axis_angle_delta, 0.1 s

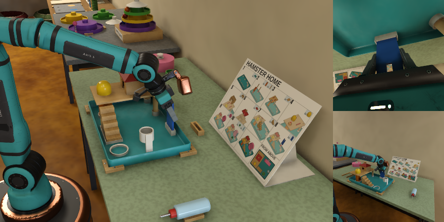R 540 -380 83, 40 -14 -91, 34 94 0, 59. Base. Camera -215 -1269 739, 56 68 -48, 77 -64 0

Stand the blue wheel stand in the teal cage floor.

position: 0.0 0.0 0.0; gripper: 7.3
base: 0.0 0.0 0.0
